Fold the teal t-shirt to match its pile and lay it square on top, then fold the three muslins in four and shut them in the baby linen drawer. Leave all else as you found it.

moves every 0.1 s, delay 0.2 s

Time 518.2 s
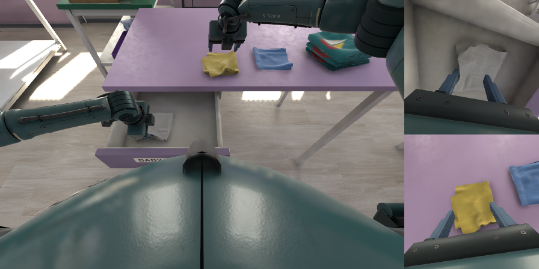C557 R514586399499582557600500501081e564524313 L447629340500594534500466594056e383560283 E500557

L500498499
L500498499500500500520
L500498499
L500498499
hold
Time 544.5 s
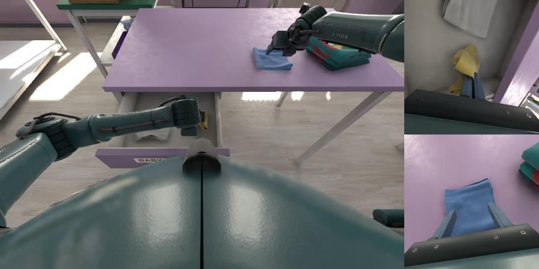C557 R571596409503577564600500495072e590533305 L488617342500582557500443582002e413577296 E500557

L500502498495500500500
hold
L500500500
hold
hold
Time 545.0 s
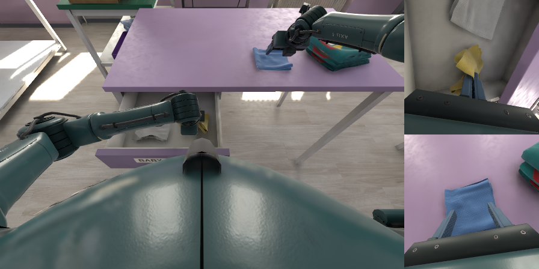C557 R571596409503577564600500495072e590533305 L488619340500587550500450587002e414577296 E500557

L500502497498500500500
L500503495496500500500
L500504495494500500500
L499505494493500500500
L499506494493500500500
L500507494493500500500
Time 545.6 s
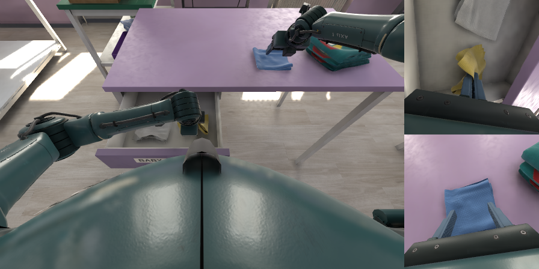C557 R571596409503577564600500495072e590533305 L488620339500589546500454589002e414577296 E500557

L500508494493500500500
L500509494492500501500
L500509495492500500500
L500510495493500500500
L500511496493500500500
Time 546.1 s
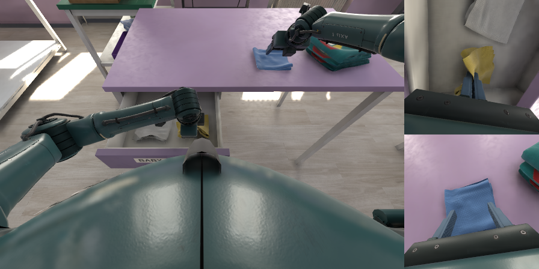C557 R571596409503577564600500495072e590533305 L487624335500595532500468595002e415578296 E500557

L500511497493500500500
L500511497494500500500
L500510497495500500500
L500506499497500500500
hold
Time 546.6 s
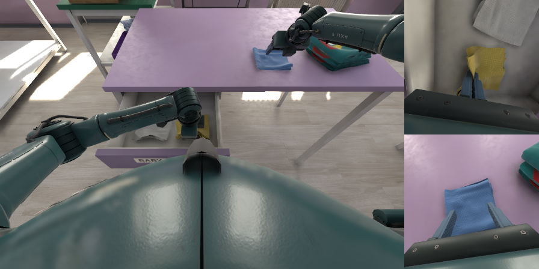C557 R571596409503577564600500495072e590533305 L487629334500598522500478598002e416579295 E500557

hold
hold
L500499499500500500512
L500498500500500500528
L500498500
L500498500500500500532
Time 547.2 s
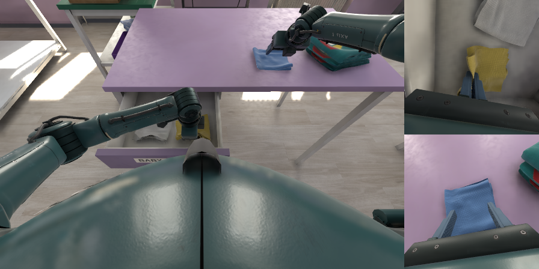C557 R571596409503577564600500495072e590533305 L487631333500598519500481598003e417579295 E500557

L500498500
L500498500500500500529
L500498500
L500498500500500500527
L500497501
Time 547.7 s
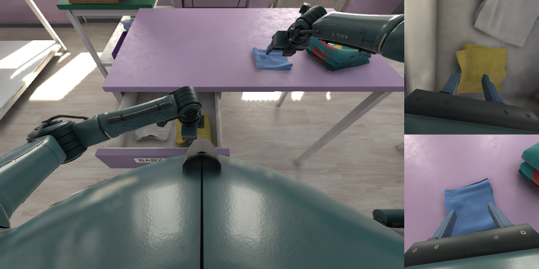C557 R571596409503577564600500495072e590533305 L487630333500598519500481598053e417579295 E500557

L500497501500500500523
L500498500
L500498500
hold
hold
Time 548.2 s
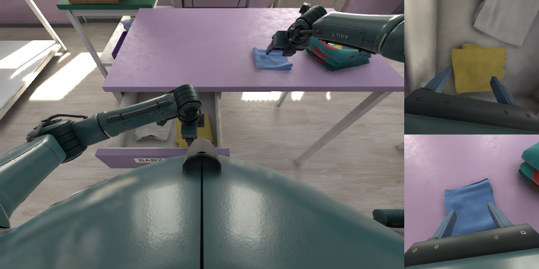C557 R571596409503577564600500495072e590533305 L487628333500598519500481598089e417579296 E500557

hold
L500490500503500500500
R500500500501500500500 L500480501505500500495
L500476502507500500500
R500500500 L499478503508500500497
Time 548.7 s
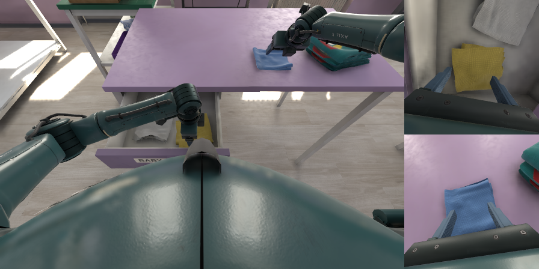C557 R571596409503577564600500495072e590533305 L487625333500598522500478598088e416578296 E500557

L496480504510500500500
L493481505511500500497
L488483506511500500500
L483483508512500500496
L479484509512500500500
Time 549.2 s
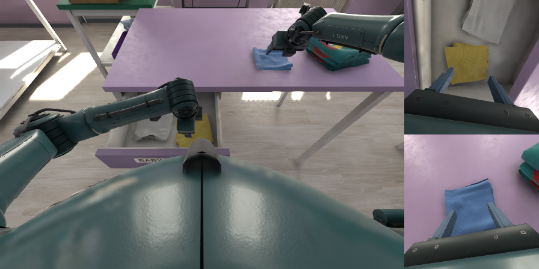C557 R571596409503576564600500495072e591533305 L485614335500593538500462593078e413575297 E500557

L477486510512500500497
L476488511512500501500
L475490510513500501500
R499501499 L475493510513500500500
R499503498 L476495509513500500497e475493486
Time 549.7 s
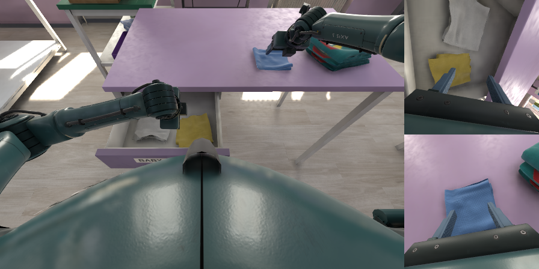C557 R571596409503576564600500495072e591533305 L474607341500582557500443582071e402572293 E500557

R499504498 L477496509512500500500
R499506498 L478496509512500500500
R498507497 L478498508511500500500
R498508497 L478498508511500500500
R499509498 L478498508511500500500
